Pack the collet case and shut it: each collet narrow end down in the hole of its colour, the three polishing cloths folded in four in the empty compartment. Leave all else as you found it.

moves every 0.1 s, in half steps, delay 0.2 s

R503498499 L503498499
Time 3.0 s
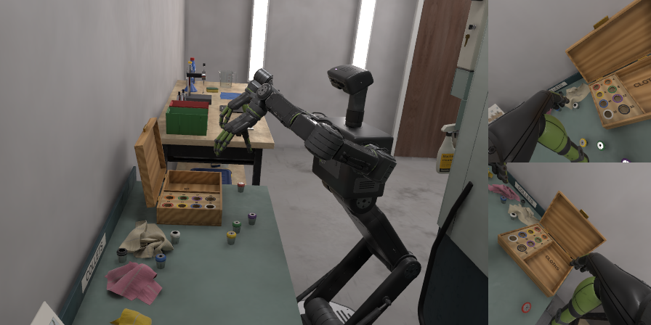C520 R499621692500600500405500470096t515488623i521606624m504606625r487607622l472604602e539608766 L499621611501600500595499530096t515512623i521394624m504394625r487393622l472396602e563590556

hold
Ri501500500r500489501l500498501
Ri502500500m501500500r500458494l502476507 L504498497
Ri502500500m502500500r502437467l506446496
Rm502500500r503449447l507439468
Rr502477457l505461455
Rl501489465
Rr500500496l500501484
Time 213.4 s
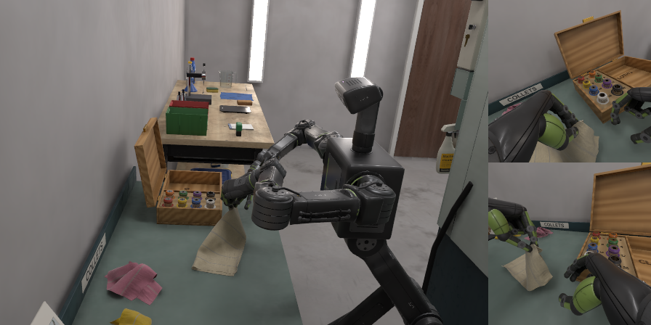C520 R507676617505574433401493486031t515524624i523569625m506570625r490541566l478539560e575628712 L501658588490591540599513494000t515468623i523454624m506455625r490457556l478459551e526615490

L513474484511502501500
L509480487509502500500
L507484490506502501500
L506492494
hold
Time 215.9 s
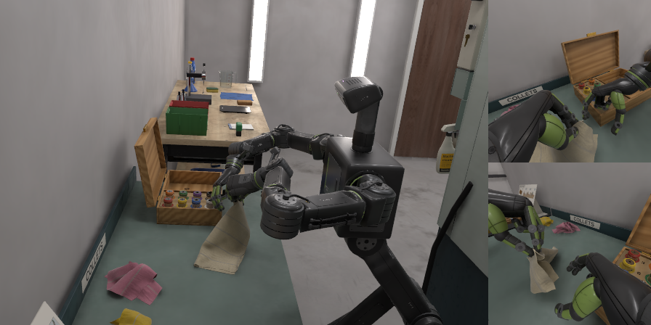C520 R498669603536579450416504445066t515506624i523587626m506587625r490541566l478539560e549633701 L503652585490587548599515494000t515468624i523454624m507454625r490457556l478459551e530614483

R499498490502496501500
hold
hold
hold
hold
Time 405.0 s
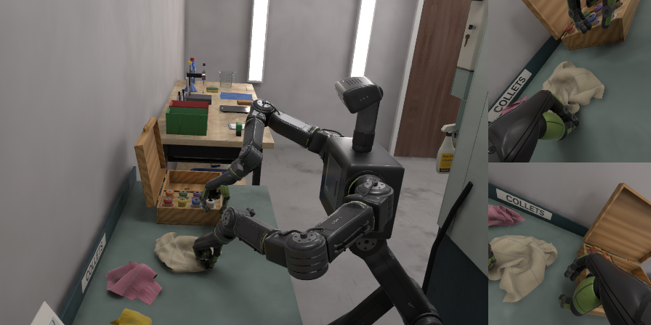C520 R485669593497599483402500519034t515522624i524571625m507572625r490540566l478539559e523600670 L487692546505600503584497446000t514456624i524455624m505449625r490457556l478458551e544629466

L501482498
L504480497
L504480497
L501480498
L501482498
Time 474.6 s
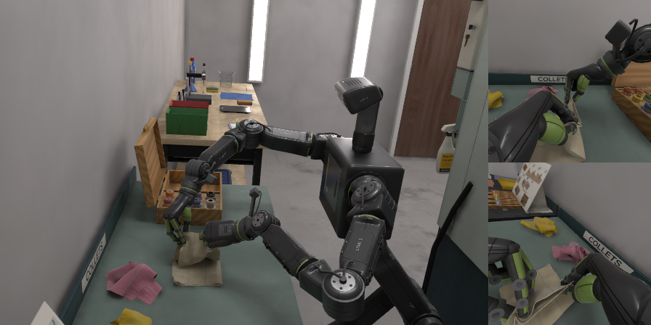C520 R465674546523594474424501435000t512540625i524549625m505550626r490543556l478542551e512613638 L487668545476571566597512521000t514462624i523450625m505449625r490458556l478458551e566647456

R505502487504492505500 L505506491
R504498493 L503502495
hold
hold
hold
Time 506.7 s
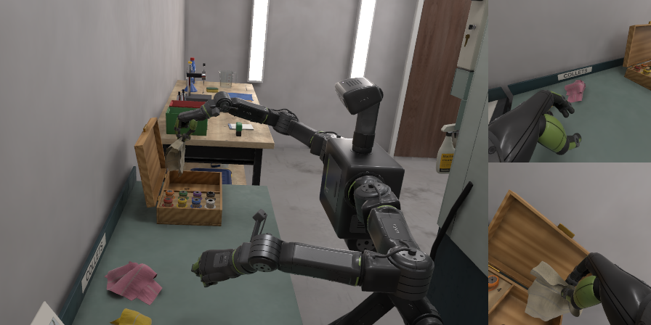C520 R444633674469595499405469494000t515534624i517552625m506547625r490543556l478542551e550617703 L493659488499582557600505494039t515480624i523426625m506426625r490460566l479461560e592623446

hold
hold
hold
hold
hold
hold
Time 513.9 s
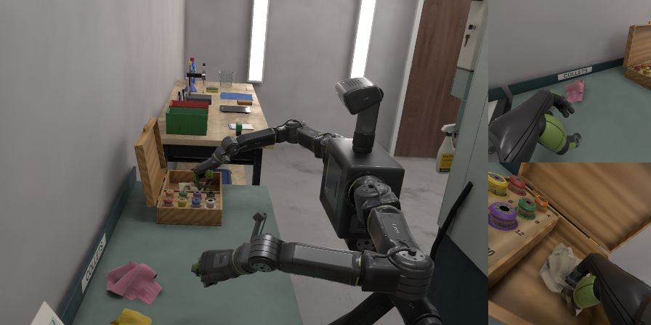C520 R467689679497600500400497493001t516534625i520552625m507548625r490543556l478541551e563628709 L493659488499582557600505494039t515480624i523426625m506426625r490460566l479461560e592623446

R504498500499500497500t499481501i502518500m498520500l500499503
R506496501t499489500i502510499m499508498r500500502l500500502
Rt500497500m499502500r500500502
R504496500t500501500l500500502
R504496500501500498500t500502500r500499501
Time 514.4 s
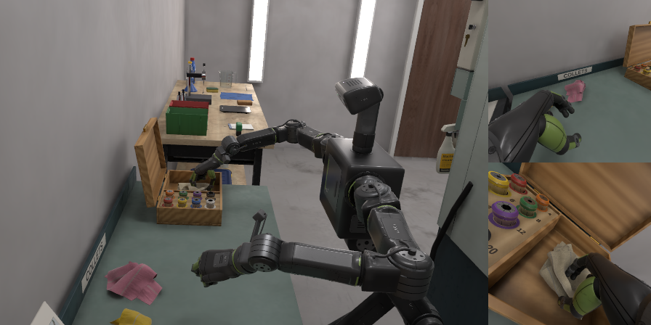C520 R468689679499600500400499494042t515517624i524574625m506575625r490541564l478539558e563627709 L493659488499582557600505494039t515480624i523426625m506426625r490460566l479461560e592623446

R506498501r500499501l501500501
R504496500
R504490500
R503482499
R503470499
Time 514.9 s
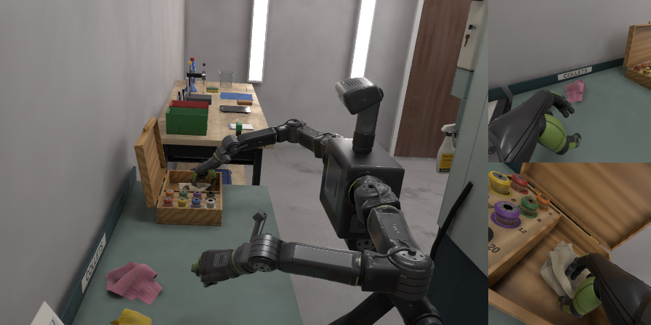C520 R469689679500600500400500493041t515519624i524575625m506574626r490540566l479539559e564627709 L493659488499582557600505494039t515480624i523426625m506426625r490460566l479461560e592623446

R503458499
R503454495
R502452492
R501454489
R501454489
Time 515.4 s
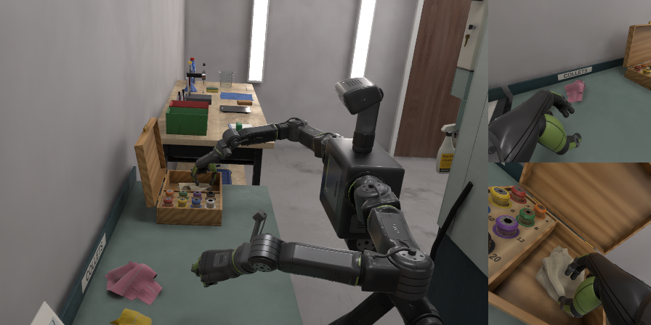C520 R469680679500600500400500494040t515519624i524575625m506574626r490540566l479539559e564625709 L493659488499582557600505494039t515480624i523426625m506426625r490460566l479461560e592623446

R501454489
R502456492
R503464495
R502474496
R502486496
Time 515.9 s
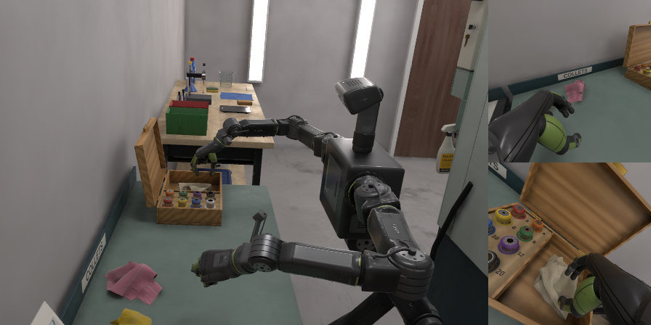C520 R469668676500600500400500494040t515519624i524575625m506574626r490540566l479539559e563624709 L493659488499582557600505494039t515480624i523426625m506426625r490460566l479461560e592623446

hold
hold
hold
R498506495500512500500t500504500i500496501m500496500e492494498
R496514486500526500500
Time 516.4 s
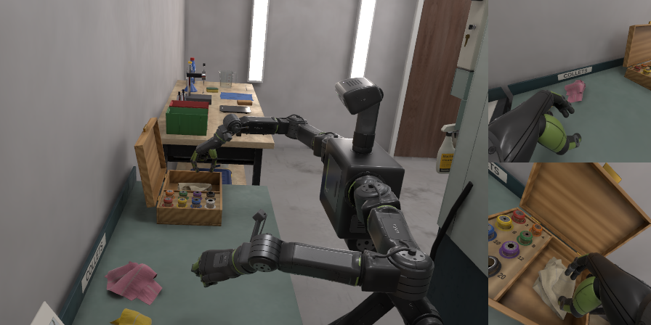C520 R469666675500600500400500494040t515519624i524575625m506574626r490540566l479539559e563623709 L493659488499582557600505494039t515480624i523426625m506426625r490460566l479461560e592623446

R493518483500532500500t500501500i499499500m500499500
R492520482500534500500t500507499i499497499m500496499r500500499
R492518482500536500500t500501500i500499500m500499500r500500501
R493520483500536500500
R494520481500534500500r500500501
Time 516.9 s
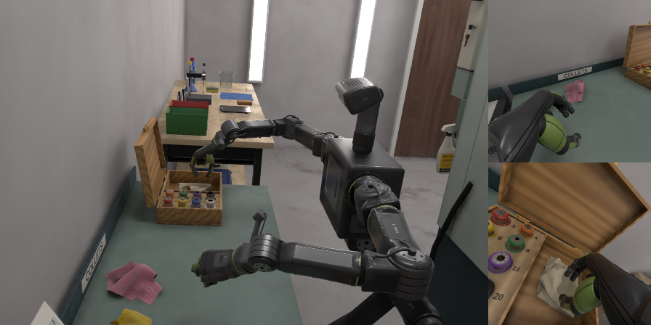C520 R466671671500600500403500523030t515525624i523570625m506569625r490540566l479539559e557624706 L493659488499582557600505494039t515480624i523426625m506426625r490460566l479461560e592623446

R494520481500534500500
R493520483500536500500
R493518483500534500500
R496514486500526500500
R498508492500516500500
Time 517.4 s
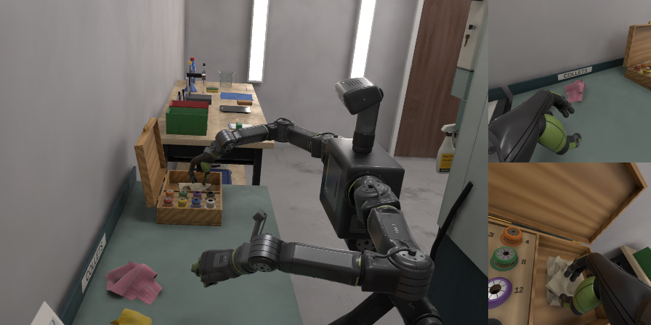C520 R464677666500600500415500553032t515523624i524571626m506570626r490540566l479539559e547626701 L493659488499582557600505494039t515480624i523426625m506426625r490460566l479461560e592623446

R499502497500508500500
hold
hold
hold
R502498501
R504504500503498506500
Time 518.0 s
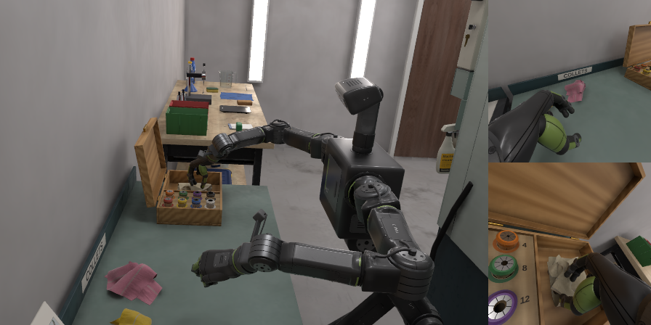C520 R464678665500600500419500559032t515523624i524571626m506570626r490540566l479539559e544627699 L493659487499582557600505494039t515480624i523426625m506426625r490460566l479461560e592623446

R507514499511492517500
R509522496518488526500
R509526496519488528500
R506526497514490524500
R503526499508494514500
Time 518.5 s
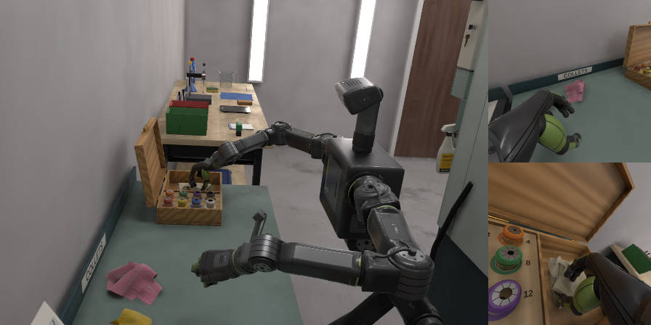C520 R464682664483598511417480552032t515523624i524571626m506570626r490540566l479539559e548629701 L493659487499582557600505494039t515480624i523426625m506426625r490460566l479461560e592623446

R499524502503498506500
R499518502
R501508503
hold
R502498501
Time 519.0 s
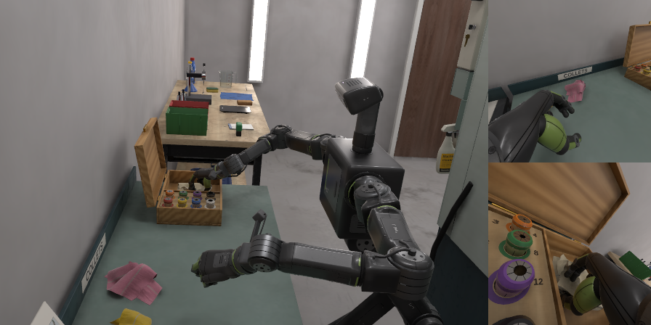C520 R464688664476596514417473549032t515523624i524571626m506570626r490540566l479539559e548632701 L493660487499582557600505494039t515480624i523426625m506426625r490460566l479461560e592623446

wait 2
Rt500505500i500494500m500495500
hold
Ri500494500m500494500
Rt500504500i500494500m500494500
Rt500504500i500494500m500495500
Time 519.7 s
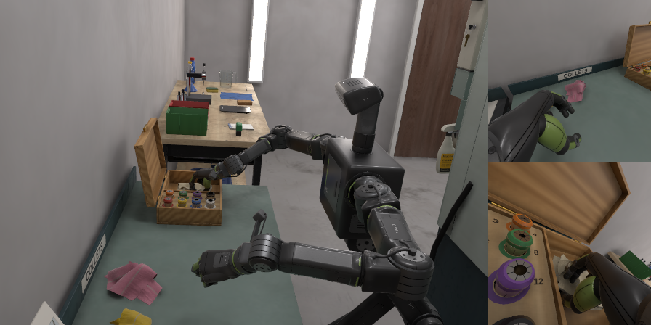C520 R464688664476596514417473549022t515528624i524565626m506565626r490540566l479539559e548632701 L493659487499582557600505494039t515480624i523426625m506426625r490460566l479461560e592623446

Rt500504500i500493500m500494500
Rt500504500i500493500m500494500
Rt500504500i500493499m500494499
Rt500504500i500493499m500494499
Rt500505500i500494499m500494499
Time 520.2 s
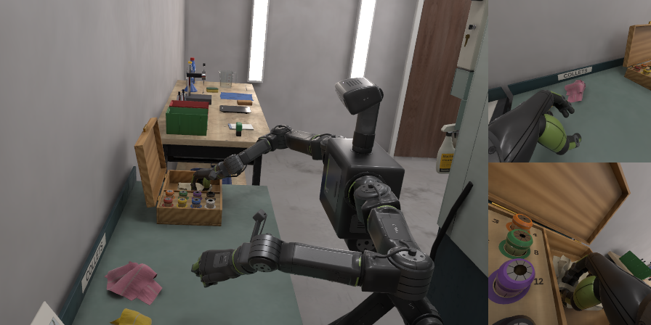C520 R464688664476596514417473549007t515533624i524555626m506556626r490540566l479539559e548632701 L493659487499582557600505494039t515480624i523426625m506426625r490460566l479461560e592623446

Rt500505500i499495500
Rt500507499i499495499m500494499
Rt499502499m500493499
hold
Rt500511497i498497499m500497498r500500499
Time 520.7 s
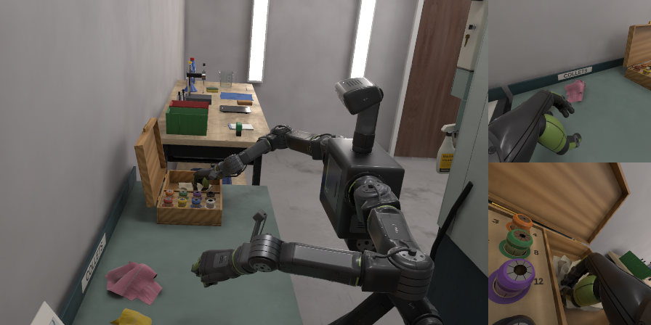C520 R464688664476596514417473549000t515535625i524549625m506552626r490540566l479539559e548632701 L493659487499582557600505494039t515480624i523426625m506426625r490460566l479461560e592623446

Rt502524492i497492497m499493495r500500497l500500498
Rt504534485i495486493m499488491
Rt504536483i495484492m498485490r500500497l501500497
R501498503r500500497
Rm500486492r500500497l501501498
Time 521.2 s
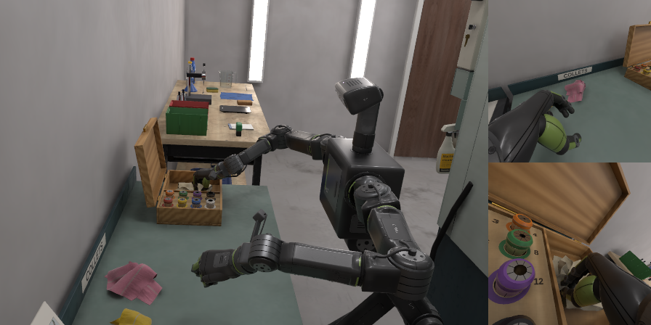C520 R464688664477596514417473549000t515537625i524549625m505550625r490540564l479539557e548632701 L493659487499582557600505494039t515480624i523426625m506426625r490460566l479461560e592623446

Rr500500497l500500498
Rm498485491r500500497l500500498
Rl500500498
R499498502r500501497l500501498
Rl500501498
hold
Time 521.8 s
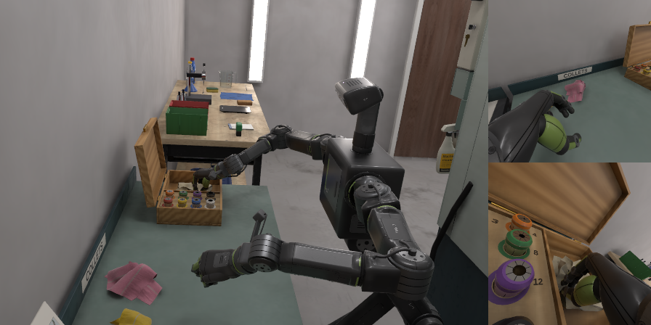C520 R464688664476596514417473549000t515538625i524549625m506551625r490540559l479540553e548632701 L493659487499582557600505494039t515480624i523426625m506426625r490460566l479461560e592623446

Rr499501499l500501499
R501500503l500501499
R501498503500498500500r500501499
R504494502500496500500r500502499
R504488500498494499500
R505486503499492497500
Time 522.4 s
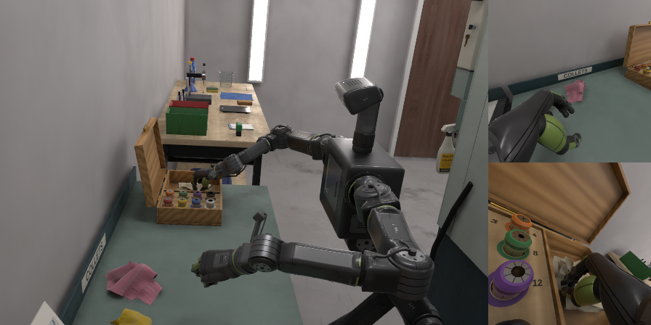C520 R463688665476596514417473548000t515538625i524549625m506551625r490541556l478542551e549632701 L493659487499582557600505494039t515480624i523426625m506426625r490460566l479461560e592623446

R505484503499492497500
R504484500499492497500
R504486500499492497500
R505488503498494499500
R504492502498496499500
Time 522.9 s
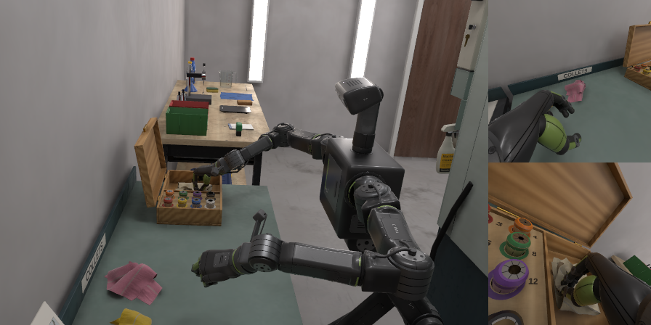C520 R464684665478597512413475542000t515538625i524549625m506551625r490543556l478542551e551630703 L493659488499582557600505494039t515480624i523426625m506426625r490460566l479461560e592623446

hold
R502496501
hold
hold
R508490502498490495500
R514480503497482489500
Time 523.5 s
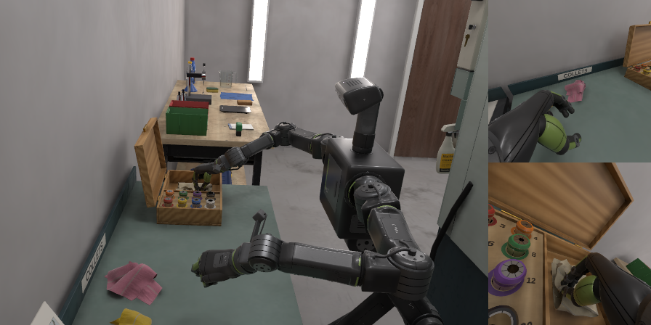C520 R465683665478597510411476540000t515538625i524549625m506551625r490543556l478542551e552629704 L493659487499582557600505494039t515480624i523426625m506426625r490460566l479461560e592623446

R518476505496478486500
R519478503494476485500
R519480503495476484500
R521484502495476484500
R524488502495476484500
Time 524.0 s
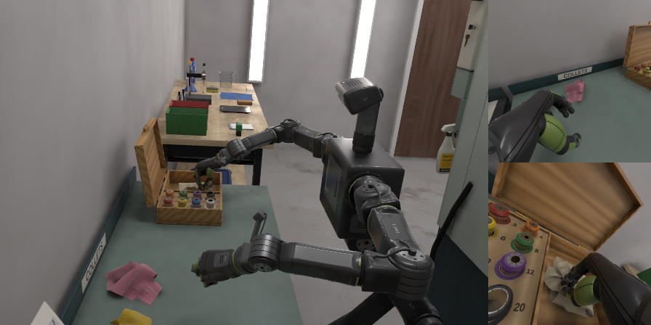C520 R469679665488599504404487524000t515538625i524549625m506551625r490543556l478542551e558626707 L493659488499582557600505494039t515480624i523426625m506426625r490460566l479461560e592623446

R523492503498476483500
R520492502499480486500
R515494501499486490500
R509496500
hold
